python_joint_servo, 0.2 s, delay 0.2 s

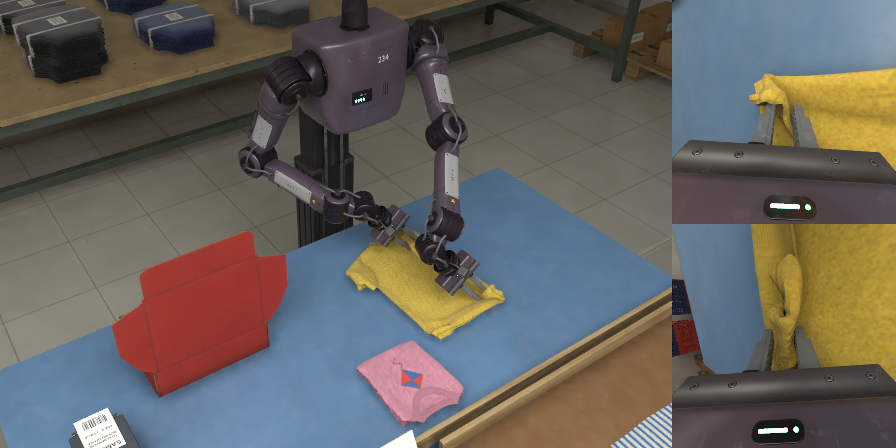R joints -26 10 -17 111 -44 -40 68, 311 23 34, 26 65 -71, 0 -74 -67, 25. L joints 55 -15 -78 25 -54 -74 102, 582 39 28, 37 57 -73, 0 -79 -61, 20. Torso joints 820. Base. Camera 1588 -1091 1350, -67 45 -60, 56 83 -1
right.servo_j([-0.453, 0.180, -0.300, 1.937, -0.776, -0.696, 1.193])
right.gripper.move(0.025)
left.servo_j([0.963, -0.265, -1.367, 0.433, -0.941, -1.285, 1.788])
left.gripper.move(0.020)
torso.move(0.820)
base.move(0.000, 0.000, 0.000)

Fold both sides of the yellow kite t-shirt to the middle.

right.servo_j([-0.469, 0.199, -0.262, 2.003, -0.847, -0.709, 1.260])
left.servo_j([0.948, -0.258, -1.279, 0.497, -0.937, -1.387, 1.754])
torso.move(0.819)
